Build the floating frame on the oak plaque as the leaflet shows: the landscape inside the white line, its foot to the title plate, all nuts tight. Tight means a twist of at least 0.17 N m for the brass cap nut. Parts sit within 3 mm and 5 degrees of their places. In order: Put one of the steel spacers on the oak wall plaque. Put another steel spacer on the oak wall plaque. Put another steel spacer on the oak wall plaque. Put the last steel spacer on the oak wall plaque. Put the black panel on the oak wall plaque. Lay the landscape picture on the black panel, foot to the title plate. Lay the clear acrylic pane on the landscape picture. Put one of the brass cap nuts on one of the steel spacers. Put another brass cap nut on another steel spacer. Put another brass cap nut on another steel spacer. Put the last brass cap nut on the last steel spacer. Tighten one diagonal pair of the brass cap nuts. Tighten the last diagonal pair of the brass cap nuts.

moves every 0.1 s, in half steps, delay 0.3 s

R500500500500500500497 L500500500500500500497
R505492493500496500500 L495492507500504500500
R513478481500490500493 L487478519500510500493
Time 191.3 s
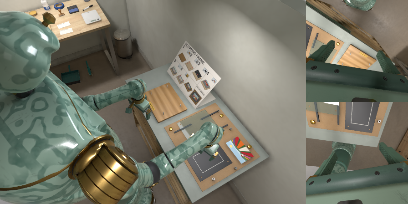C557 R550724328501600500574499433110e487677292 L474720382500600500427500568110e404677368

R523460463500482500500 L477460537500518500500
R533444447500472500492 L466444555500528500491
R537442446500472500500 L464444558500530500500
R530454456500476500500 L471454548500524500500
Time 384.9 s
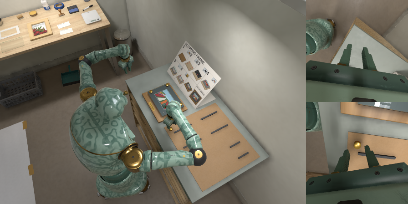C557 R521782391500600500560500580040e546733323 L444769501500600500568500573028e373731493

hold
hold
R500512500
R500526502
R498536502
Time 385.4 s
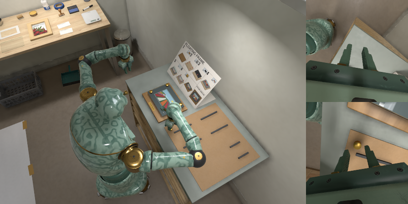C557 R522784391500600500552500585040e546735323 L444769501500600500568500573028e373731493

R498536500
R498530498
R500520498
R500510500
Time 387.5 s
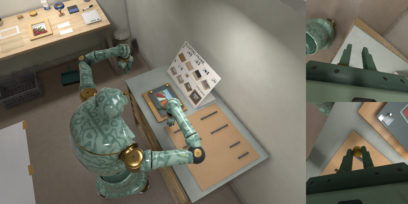C557 R520778396500600499499501600024e545736329 L444769501500600500568500573028e373731493

R486500533502384500500e486536543
R488502535502384500500e487520541
R486500535502384502500e489508537
R486500533504384501500e488506535
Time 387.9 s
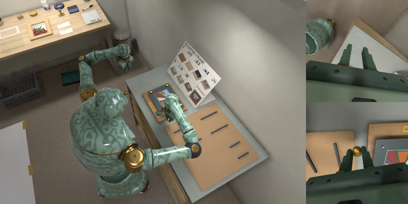C557 R518778402499600500431500572024e544742336 L444769501500600500569500573028e373731493

R486500533504384501500e488506533
R488500531502390502500e488504533
R487500529502400502500e489502529
R490500522502422500500e492500520
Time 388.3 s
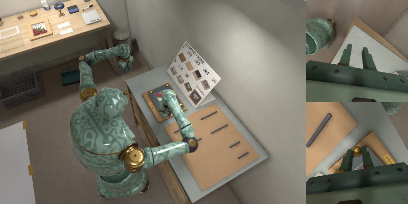C557 R515778411500600500401500486024e540745347 L444769501500600500568500573028e373731493

R494500513502448500500
R497498507502472500500
hold
hold
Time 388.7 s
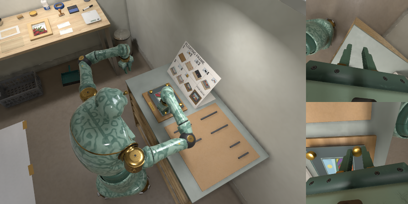C557 R513778416500600500425500434024e538745351 L444769501500600500568500573028e373731493

hold
R493502505
R486506513
R486510513
R490510510
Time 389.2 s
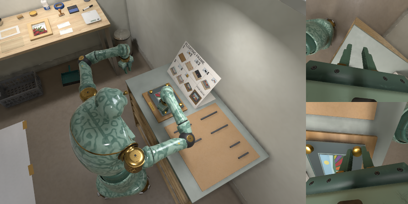C557 R513778416500600500428500430024e538746352 L444769501500600500568500573028e373731493

R495506505
hold
hold
hold
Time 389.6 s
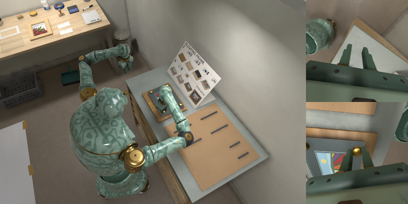C557 R510780419500600500428500430024e536748355 L444769501500600500568500573028e373731493

R498502498
R498504498
R498506498
R500508498
R500508498
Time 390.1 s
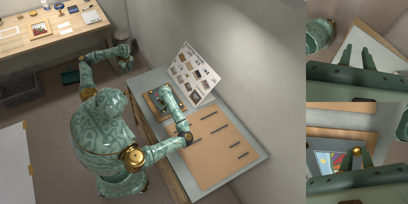C557 R510781419500600500428500430024e536748355 L444769501500600500568500573028e373731493

R500508500
hold
R498504500
hold
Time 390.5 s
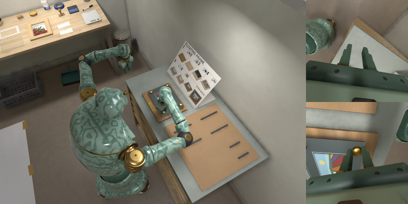C557 R510782419500600500428500430024e536750354 L444769501500600500569500573028e373731493

R500500500
hold
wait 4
R498500500500508500500
R498500500500550500500
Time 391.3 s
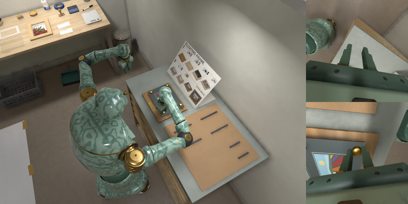C557 R510782419500600500428500430024e536750354 L444769501500600500568500573028e373731493

R500500500498596500500
R500500500498618500500
R500500500498622498500e509458496
R500500500498624498500
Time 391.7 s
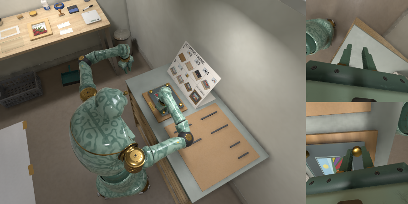C557 R510782419500600501409500459024e537746354 L444769501500600500569500573028e373731493

R500500500496624501500
R500500500498622498500
R500500500498622498500
R500500498498624498500
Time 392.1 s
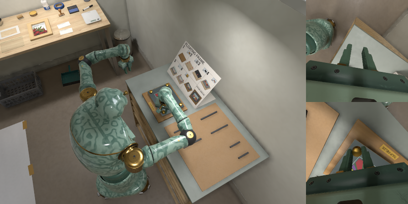C557 R510783419499600500411499546024e539737353 L444769501500600500569500573028e373731493

R500500498496622499500
R500500498496622499500
R500500498496622499500
R500500498496622499500e493462503
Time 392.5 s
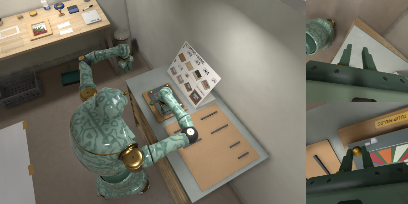C557 R510783419499600501481499598024e539727352 L444769501500600500568500573028e373731493

R500500498496624499500
R500500498496622501500
R500500498496622501500
R500500498496624501500
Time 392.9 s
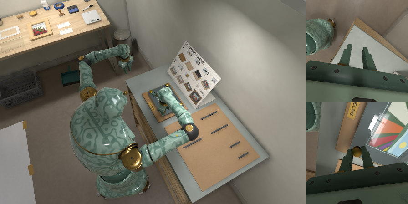C557 R510783419500600501556499583024e538720352 L444769501500600500568500573028e373731493

R498500498496624499500
R498500498498622498500
R498500498498622498500
R498500498498622498500
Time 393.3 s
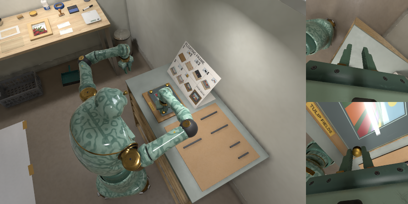C557 R510783419500600500600500496024e535708354 L444769501500600500568500573028e373731493

R498500498498622498500
R500500500498622498500e474462511
R500500500498622498500e485480507
R500498500498622498500e487484507
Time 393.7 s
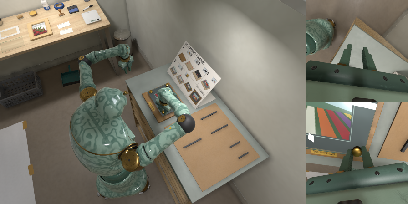C557 R510783419500600500560501420024e530699355 L444769501500600500569500573028e373731493

R500498500498614500500
R500498500498574500500
hold
hold
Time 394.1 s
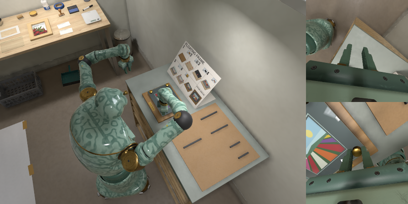C557 R510783419499600501477500403024e526694357 L444769501500600500568500573028e373731493

hold
hold
R500496500
hold
hold
R500498500500500500500
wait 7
R500500500500500500516 L519500494500480500504
R500496500 L541502488500456500503
R500480498500496500500 L569504479498430500500
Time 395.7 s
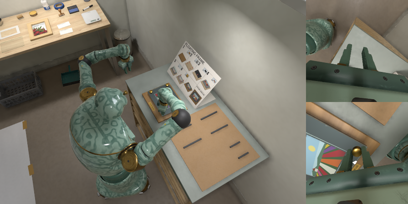C557 R510783419499600500465500406024e525693357 L444769501500600500568500573028e373731493

R500464498500486500500 L589506473498408500500
R500470498500454500500 L602506468500392500500
R500486500500420500500 L608506467500386500503
R500496500502400500500 L610506469500384498500
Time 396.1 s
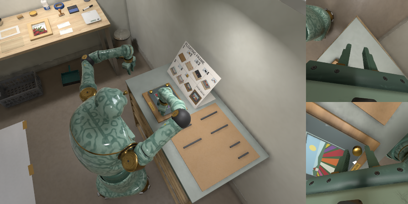C557 R510780419500600500467500406040e525692356 L454770498500600499537501593031e386729495

R500498500502392502500 L610508467500384498500
R500498498502388502500 L612506466500384498500
R500498498500388502500 L610506467500384498504
R498498500502388500500 L610506467500384498500
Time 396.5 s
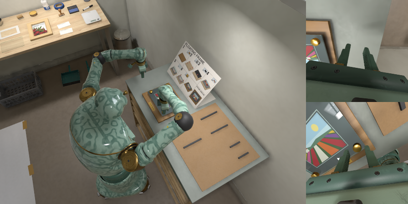C557 R510777419500600500516500401040e529696354 L474771492499600500466500594034e402726495

R498498500502388500500 L610506467500384498500
R500498498502388500500 L606506468500390498500
R500498498502390502500 L594506472500400498500
R498498500502388502500 L573504478500422498500
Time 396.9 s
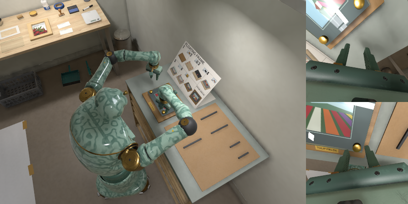C557 R510777419500600500588500453040e535708352 L500773485499600500403499526038e431718486

R498498500502388500500 L548502487502448498505
R498498500502388500500 L523500494502472498500
R498498500502388500500 L508500499
R498498500502388500500 L500498500500500498497
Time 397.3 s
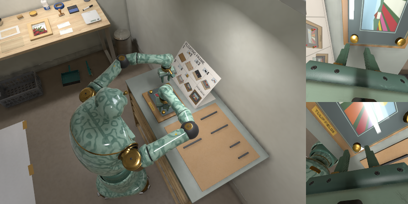C557 R510776419499600500595501533040e538717352 L518775480499600499408499462041e447717475

R500496498502388500500
R500496498502388500500
R498498500502390500500
R498498500500390502500
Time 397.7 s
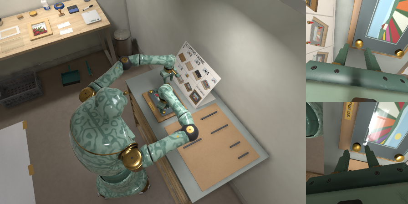C557 R510776419500600500540500591040e539725352 L520775479500600500411500455040e447717474

R498498500500388502500
R500498500502388500500
R500498498504388499500e493548507
R500498498502388502500
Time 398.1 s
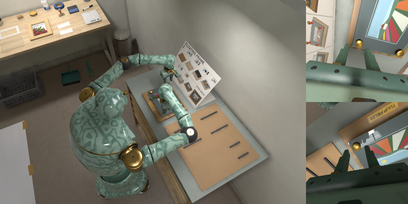C557 R510776419499600500461500592040e538733354 L520775479500600500411500455040e447717474

R498498500502388502500
R498498500502388500500e497512505
R498498500502390500500e500500502
R500498498502396502500e500498500
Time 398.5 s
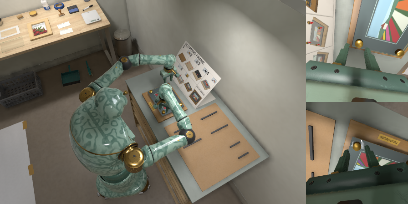C557 R511775419499600500406499534040e537742355 L520775479500600500411500455040e447717474

R500496498502404502500e500498500
R500498498502428500500
R500498500500452500500
R500498500500476500500
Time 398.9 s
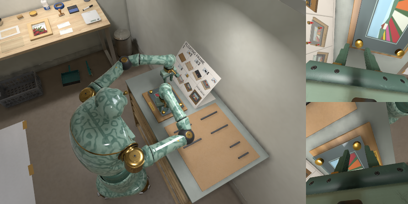C557 R510775419499600500410499457040e537742355 L520775479500600500411500455040e447717474

R500498500500492500500
R498500498
hold
hold
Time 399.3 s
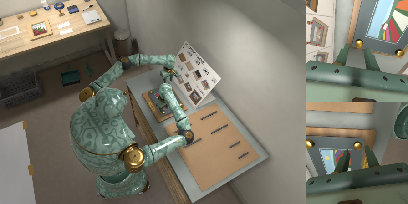C557 R511775419500600500427500432040e537743356 L520775479500600500411500455040e447717474

hold
R498516498 L497510496
R497532496 L493524495
R499536496 L493534495
R500528498 L493536495
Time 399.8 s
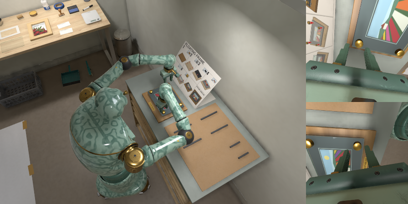C557 R510775419500600500427500432040e537744356 L520775479500600500411500455040e447717474

R498516498 L495528497
L498518498
R498500498 L500510498
R500500498500500500460 L500502498500500500460
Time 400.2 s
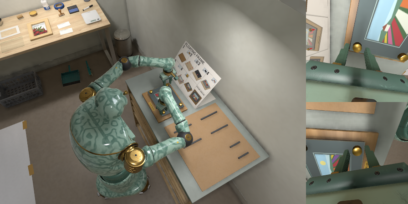C557 R510782419500600500427500432040e536750355 L518783478500600500411500455040e446721476

L500498500
hold
hold
R498498500500508500500 L498498500502508500500
